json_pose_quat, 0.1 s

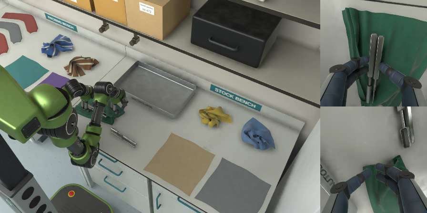R 524 -109 67, 0 0 -100, -95 30 0, 7, tips 0 -13 145, 12 12 147, -12 11 146. L 470 68 34, 0 0 -100, 100 1 0, 19, tips 0 19 145, 12 -17 147, -12 -17 146. Base. Camera -282 -909 1437, 53 35 -77, 54 -84 -1
{"right": {"position": [0.524, -0.109, 0.067], "rotation": [0.000, -0.590, 0.807, 0.001], "gripper": 0.007, "thumb": [0.000, -0.013, 0.145], "index": [0.012, 0.012, 0.147], "middle": [-0.012, 0.011, 0.146]}, "left": {"position": [0.470, 0.068, 0.034], "rotation": [0.001, -0.704, -0.710, 0.001], "gripper": 0.019, "thumb": [0.000, 0.019, 0.145], "index": [0.012, -0.017, 0.147], "middle": [-0.012, -0.017, 0.146]}, "base": [0.000, 0.000, 0.000]}

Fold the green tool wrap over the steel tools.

{"right": {"position": [0.543, -0.087, 0.043], "rotation": [0.001, -0.567, 0.824, 0.001], "gripper": 0.008, "index": [0.012, 0.013, 0.147], "middle": [-0.012, 0.012, 0.147]}, "left": {"position": [0.469, 0.068, 0.034], "gripper": 0.004, "thumb": [0.000, -0.002, 0.135], "index": [0.012, 0.000, 0.140], "middle": [-0.012, 0.000, 0.139]}}
